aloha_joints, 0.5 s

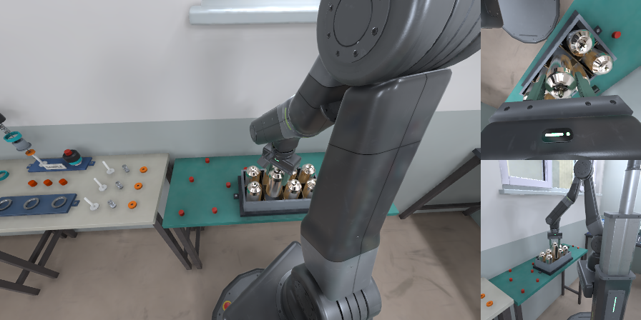R joints -68 25 112 0 43 61, 250 297 179, 0 0 -100, -13 99 0, 55. Torso joints 487. Base. Camera -119 60 745, 43 50 -75, 76 -65 0
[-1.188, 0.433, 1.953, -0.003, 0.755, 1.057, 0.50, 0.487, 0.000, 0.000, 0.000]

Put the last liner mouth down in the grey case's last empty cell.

[-1.182, 0.626, 1.998, 0.004, 0.519, 1.046, 0.45, 0.487, 0.000, 0.000, 0.000]
